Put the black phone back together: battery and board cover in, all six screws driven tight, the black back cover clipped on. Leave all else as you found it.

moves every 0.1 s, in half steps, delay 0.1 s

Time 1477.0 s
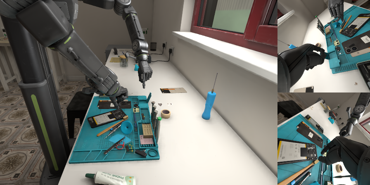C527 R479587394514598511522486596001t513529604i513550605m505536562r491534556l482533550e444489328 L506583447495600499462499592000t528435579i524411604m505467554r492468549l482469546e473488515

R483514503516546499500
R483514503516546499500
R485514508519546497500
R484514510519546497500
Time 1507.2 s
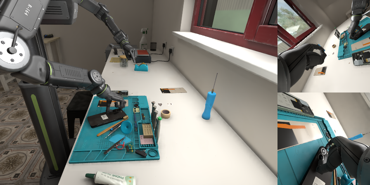C527 R475603407507599489587499550024t513514591i514565591m506537554r492536548l482535544e417522344 L489566485523592468448539576000t528435579i524408602m505467554r492468549l482469546e430497568

R500504500
hold
R498504500
R498504500t499503500i500495499m500500501
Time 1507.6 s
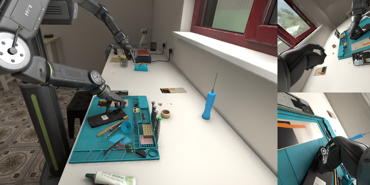C527 R475604407507599489587499550024t513514590i513565591m506537554r492536548l482535544e418522344 L489566485523592468448539576000t528435579i524408602m505467554r492468549l482469546e430497568

R498500500t500505500i501494498
Ri501493498m500500499r500500499
Rl500500499
Rt500506499
Rr499501499
hold
Rt500505499i501494498
Rt500504500i501495499
R500500498502502500500m500500501r500500501l501500501
R500500498502504500500r500499501
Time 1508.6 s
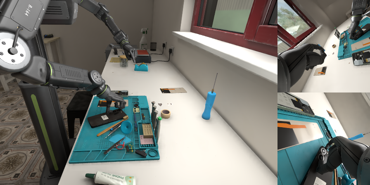C527 R475604407507599489587499550024t513514590i514565591m506537553r491536547l481535543e418522344 L489566485523592468448539576000t528435579i524408602m505467554r492468549l482469546e430497568

R500500498500504500500i501495498
Rt500505499i501494498
R498500500500502498500m500500499r500501499
Rt500504500i500496499
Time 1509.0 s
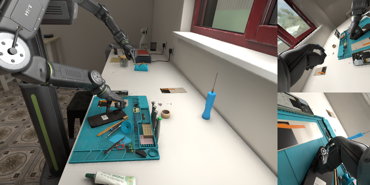C527 R475604407507599489588500548024t513514591i514564591m506537554r491535548l482535544e417523345 L489566485523592468448539576000t528435579i524408602m505467554r492468549l482469546e430497568

Rm500500501r501500500
R498500500500500500500m500500501r500499501
hold
hold
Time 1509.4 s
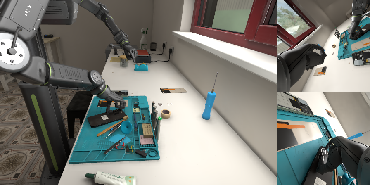C527 R475604407507599489588499548024t512514591i513565591m506537554r492535548l482535544e417523345 L489566485523592468448539576000t528435579i524408602m505467554r492468549l482469546e430497568

hold
Rt500502500i500497499
Rt500501500i500499500
Rt500499500i500501500
Rt499498500i500502500
Rt499497500i500503500
Rt498497501i499503500
Rt498497501i499503500
Rt499497501
Rt499497501i500501500
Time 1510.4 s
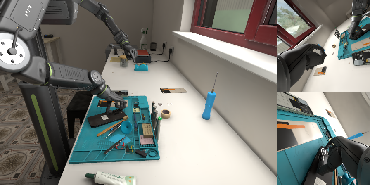C527 R475604407507599489588499548029t510511591i513569591m506537554r491535549l482535544e417523345 L489566485523592468448539576000t528435579i524408602m505467554r492468549l482469546e430497568

Rt500497500
R498500498t500497500
R498498498t500497500
R498494500t502497500
R498490500t502498500
R498486500t501501500
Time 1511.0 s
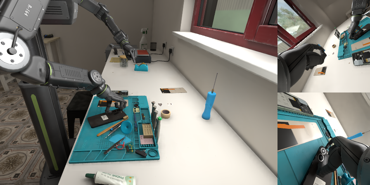C527 R475603407507599489588499548033t512508591i513569591m506537554r491535549l482535544e417522344 L489566485523592468448539576000t528435579i524408602m505467554r492468549l482469546e430497568

R498484500m500499504r500500502l500499502
R498484500t500502500m500500505r500500503l501498503
Rm500500505r500499503l500499505
Rm500500504r500500502l500499503
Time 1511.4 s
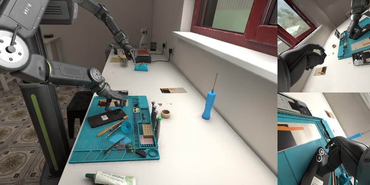C527 R475601407507599489588499548031t512510591i513569591m506537559r491535551l482533547e418521343 L489566485523592468448539576000t528435579i524408602m505467554r492468549l482469546e430497568

Rt501500500m500500503r500500502l500500503
hold
Rr500500502
Rm500500501
hold
Rr500499501
hold
Ri500499500r500499501
R495500493502500500500t500502500i500497499
